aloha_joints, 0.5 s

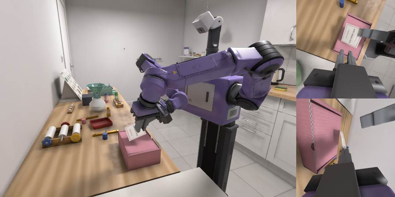R joints 120 6 65 116 -95 -112 52, 509 12 145, 91 -16 -38, 41 27 87, 0. L joints 135 23 39 80 3 -75 -48, 571 98 171, -1 -44 -90, -100 2 0, 14. Torso joints 675. Base. Camera 855 575 447, -53 -80 -28, -83 55 1
[2.349, 0.398, 0.675, 1.394, 0.050, -1.301, -0.843, 0.15, 2.094, 0.109, 1.129, 2.020, -1.652, -1.963, 0.899, 0.00, 0.675, 0.000, 0.000, 0.000]

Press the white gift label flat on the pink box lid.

[2.284, 0.315, 0.673, 1.521, -0.041, -1.032, -0.872, 0.15, 2.033, 0.040, 1.036, 2.041, -1.683, -1.998, 1.055, 0.00, 0.676, 0.000, 0.000, 0.000]
